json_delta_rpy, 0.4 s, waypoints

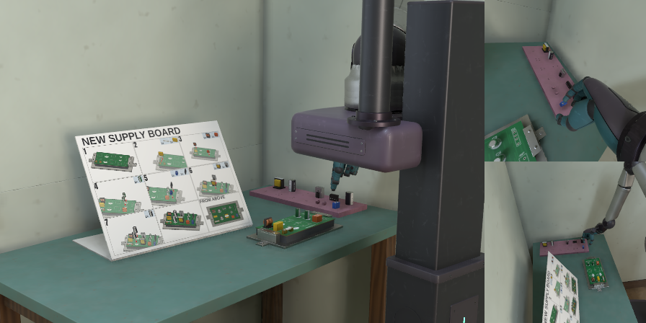R 447 -266 95, 18 18 -97, 72 -69 1, 18, tips 15 24 124, 15 69 125, 7 44 74, -10 40 66, -21 39 60. Base. Camera -822 1009 513, 78 -59 -20, -60 -80 0

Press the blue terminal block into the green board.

{"arm": {"position": {"x": 6.1, "y": -36.0, "z": -14.1}, "rotation": {"roll": 2.2, "pitch": -1.7, "yaw": -36.9}, "thumb": {"thumb_x": 0.0, "thumb_y": 0.1, "thumb_z": 0.0}, "index": {"index_x": 0.1, "index_y": 0.6, "index_z": 0.2}, "middle": {"middle_x": 0.0, "middle_y": 0.0, "middle_z": 0.1}, "ring": {"ring_x": -0.1, "ring_y": 0.3, "ring_z": -0.7}, "little": {"little_x": 0.3, "little_y": -0.1, "little_z": 0.1}}, "base": {"forward": 0.0, "left": -0.1, "turn_left": 0.0}}
